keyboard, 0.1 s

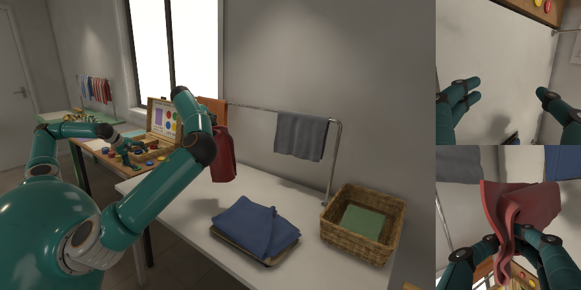R -21 304 956, 47 70 54, -46 71 -53, 2, tips 0 -12 146, 12 8 147, -12 6 147. L -394 493 1090, 41 77 49, 50 -64 58, 79, tips 0 49 146, 12 -48 147, -12 -48 147. Base. Camera 695, 0 36 93, 100 0 0

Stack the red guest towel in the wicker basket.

R> x2 B 6 -15 0.0
